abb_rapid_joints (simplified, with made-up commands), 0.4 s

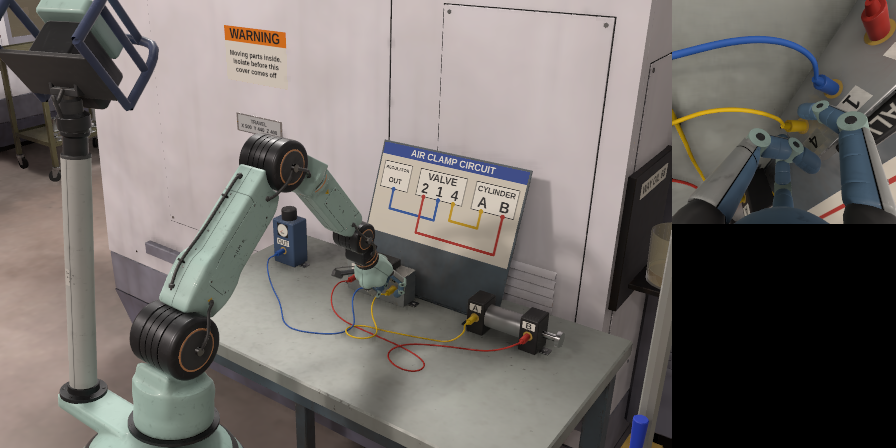R joints 0 33 99 3 8 -3, 633 -3 46, 53 0 -85, 85 0 53, 39, tips 0 29 102, 25 12 145, -25 11 144. Torso joints 278. Base. Camera -734 -939 958, 72 57 -40, 62 -78 -1
MoveAbsJ [0.4,33.4,99.1,3.3,7.8,-3.4], v10, fine, tool0;
g_MoveTo 39.4;
Set_thumb [0.0,28.7,101.7];
Set_index [24.5,11.9,144.9];
Set_middle [-24.6,11.5,144.5];
Set_torso [277.7];
Set_base [0.0,0.0,0.0];

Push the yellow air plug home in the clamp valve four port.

MoveAbsJ [0.4,30.7,101.6,3.3,7.9,-3.4], v30, fine, tool0;
g_MoveTo 32.4;
Set_thumb [0.0,16.8,121.6];
Set_index [20.5,11.4,146.5];
Set_middle [-19.8,11.7,146.2];
Set_base [0.1,0.0,0.0];
